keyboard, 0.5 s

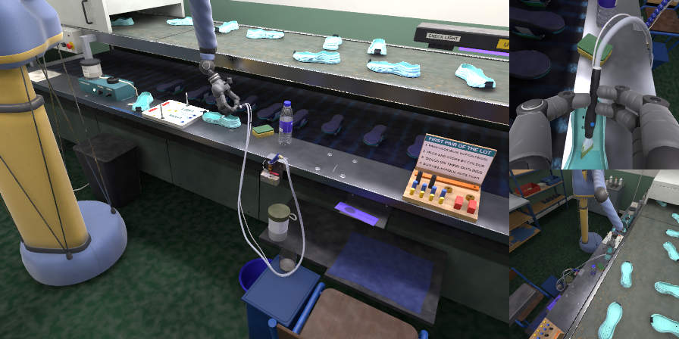R -96 724 1643, 54 78 -33, -50 -2 -86, 6, tips 0 -16 158, 15 13 159, -15 12 160. Base. Camera 1562, 0 55 83, 100 -1 0

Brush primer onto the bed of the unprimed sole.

> a44 f1 w32 x6
